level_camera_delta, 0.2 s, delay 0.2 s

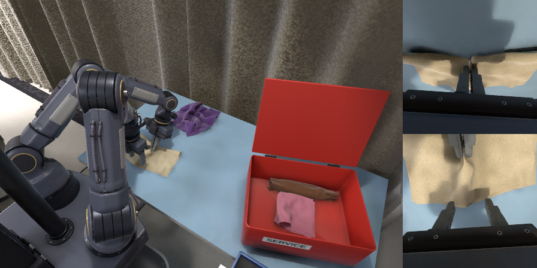R -262 822 662, 0 100 0, 81 0 -58, 56. L -208 849 739, -32 87 -39, 78 0 -63, 3. Base. Camera 868, 0 72 70, 100 0 0

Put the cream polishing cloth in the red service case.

R506520503501497500500 L499502500500500500498 B500500500
